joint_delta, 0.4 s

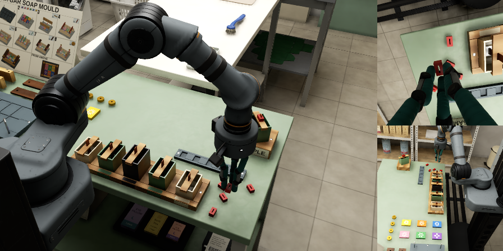R joints -12 85 40 90 -15 58 -121, 341 -366 102, 1 -2 -100, -53 85 -2, 17. Torso joints 792. Base. Camera -326 -527 847, 71 31 -63, 42 -91 3

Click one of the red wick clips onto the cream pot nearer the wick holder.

R389557408629504468573484
